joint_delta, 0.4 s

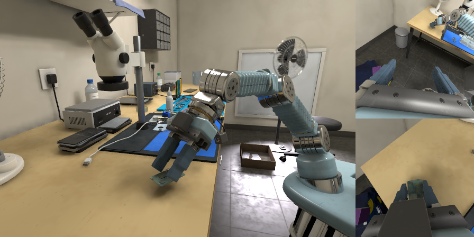R joints -14 45 1 47 -24 48 6, 786 -126 43, 70 12 -70, 16 -99 0, 41. L joints 34 -40 13 110 34 69 127, 337 248 198, 72 -37 -58, -42 -91 6, 94. Torso joints 234. Camera 960 213 263, -49 -83 -28, -86 51 -1

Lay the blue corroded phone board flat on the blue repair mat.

R476398397651447463658494
